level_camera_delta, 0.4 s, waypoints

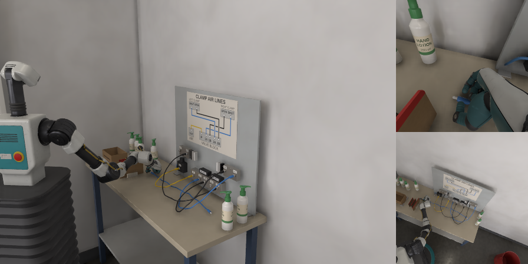R -310 793 1977, -33 84 43, 80 0 60, 9, tips 17 29 106, 18 64 107, 6 43 73, -10 40 65, -21 39 59. Base. Camera 809, 0 26 97, 100 0 0

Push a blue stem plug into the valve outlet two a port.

R504522502499502501494t500503499i500497499m500500500r500500501l500500500 B500500500
